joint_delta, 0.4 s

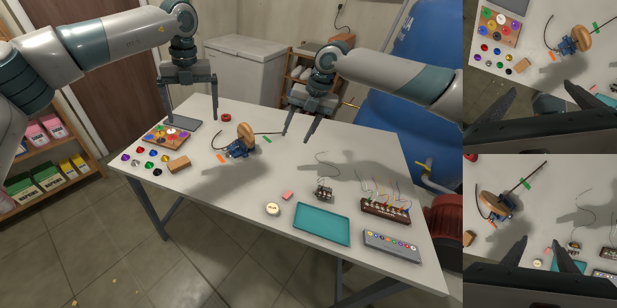R joints 94 50 -87 97 96 -88 75, 642 -298 194, 6 12 -99, -47 -87 -13, 66. L joints 102 15 -88 75 -80 98 -119, 680 43 272, 0 0 -100, 0 -100 0, 128. Torso joints 699. Camera 139 -12 609, 72 -9 -69, -12 -99 0

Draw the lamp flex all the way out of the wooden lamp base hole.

R467442512399472567626479
